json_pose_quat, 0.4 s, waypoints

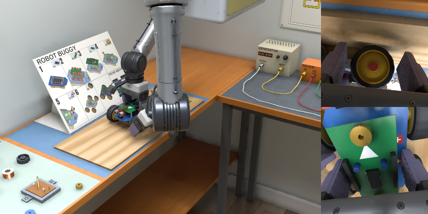R 340 -14 925, 0 0 -100, 99 -14 0, 76. L 263 52 887, 61 -10 -78, 15 99 -1, 76. Base. Camera -602 1199 1672, 51 -74 -44, -83 -56 -1
{"right": {"position": [0.340, -0.014, 0.925], "rotation": [0.002, -0.756, -0.654, 0.001], "gripper": 0.076}, "left": {"position": [0.263, 0.052, 0.887], "rotation": [0.327, 0.068, 0.942, -0.027], "gripper": 0.076}, "base": [0.000, 0.000, 0.000]}

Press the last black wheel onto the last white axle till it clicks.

{"right": {"position": [0.338, -0.018, 0.957]}, "left": {"position": [0.253, 0.057, 0.915], "rotation": [0.328, 0.068, 0.942, -0.028]}}
